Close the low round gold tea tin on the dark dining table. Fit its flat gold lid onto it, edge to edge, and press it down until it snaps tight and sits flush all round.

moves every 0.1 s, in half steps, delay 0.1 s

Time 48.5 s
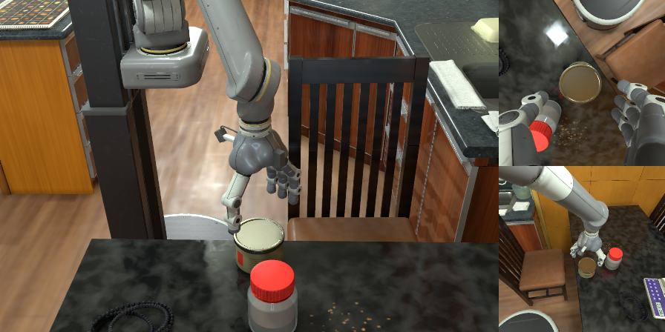C533 R500662468502600500567498574122t500426676i530571678m500572678r470571679e460532537

R498456500
R498476500
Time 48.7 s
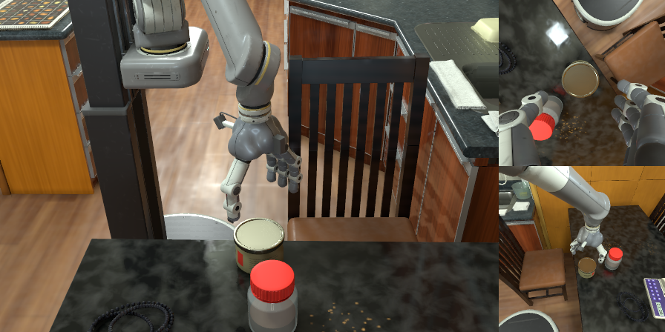C533 R500655468502600500567498574122t500426676i530571678m500572678r470571679e459530539

hold
R500500498
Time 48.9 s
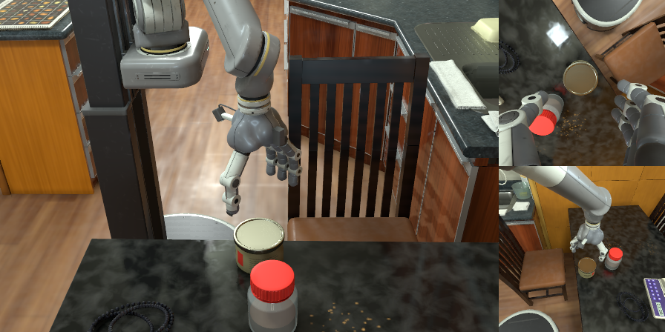C533 R500653468502600500567498574122t500426676i530571678m500572678r470571679e459530540

hold
hold
